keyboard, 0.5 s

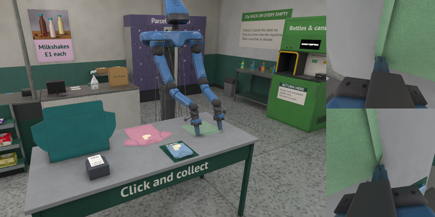R 283 807 1611, 16 94 -32, 41 -35 -84, 2. L 497 809 1716, 15 94 -32, -41 35 84, 1. Base. Camera 830, 0 34 94, 100 1 0

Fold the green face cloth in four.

R> d1 r9 s4 z26 L> d2 r10 s3 z24
